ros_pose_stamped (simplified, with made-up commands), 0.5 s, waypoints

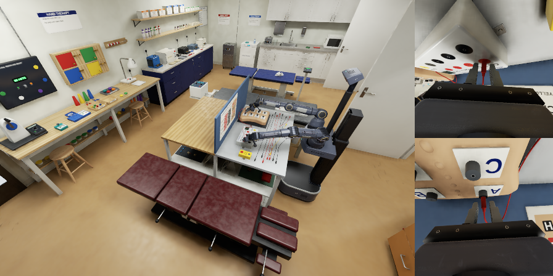R 862 -110 122, 69 6 -72, -9 100 0, 26. L 732 397 83, 54 -44 -72, 64 77 0, 26. Base. Camera 474 1802 1270, 34 -69 -64, -90 -43 -2
right_pose: {position: {x: 0.8620, y: -0.1103, z: 0.1218}, orientation: {x: -0.042, y: 0.926, z: 0.016, w: 0.376}}
right_gripper: {position: 0.0257}
left_pose: {position: {x: 0.7319, y: 0.3969, z: 0.0833}, orientation: {x: 0.314, y: 0.873, z: -0.125, w: 0.353}}
left_gripper: {position: 0.0257}
base: {forward: 0.0000, left: 0.0000, turn_left: 0.000}

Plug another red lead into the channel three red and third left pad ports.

right_pose: {position: {x: 0.7293, y: -0.1661, z: 0.1789}, orientation: {x: -0.169, y: 0.949, z: -0.043, w: 0.264}}
right_gripper: {position: 0.0177}
left_pose: {position: {x: 0.6499, y: 0.4301, z: 0.1613}, orientation: {x: 0.419, y: 0.877, z: -0.042, w: 0.230}}
left_gripper: {position: 0.0177}
base: {forward: -0.0001, left: 0.0000, turn_left: 0.000}
